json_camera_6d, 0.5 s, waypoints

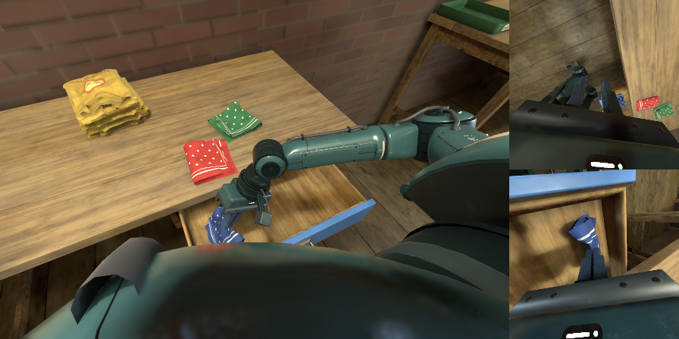R -65 129 551, -44 71 54, -77 1 -64, 2. L -421 126 170, 2 55 84, 14 -83 54, 29. Base. Head -25 52. Camera 1305, 0 -62 -79
{"right": {"position": [-0.065, 0.129, 0.551], "rotation": [0.459, 0.700, -0.547, -0.769, 0.005, -0.639], "gripper": 0.002}, "left": {"position": [-0.421, 0.126, 0.170], "rotation": [-0.990, -0.111, 0.091, 0.143, -0.830, 0.539], "gripper": 0.029}, "base": [0.000, 0.000, 0.000], "head": [-0.437, 0.906]}

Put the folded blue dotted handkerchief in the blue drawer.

{"right": {"position": [-0.038, 0.137, 0.580], "rotation": [0.460, 0.696, -0.551, -0.746, -0.034, -0.665], "gripper": 0.000}, "left": {"position": [-0.421, 0.125, 0.170], "rotation": [-0.990, -0.111, 0.091, 0.143, -0.831, 0.538], "gripper": 0.029}, "base": [0.000, 0.000, 0.000], "head": [-0.436, 0.906]}
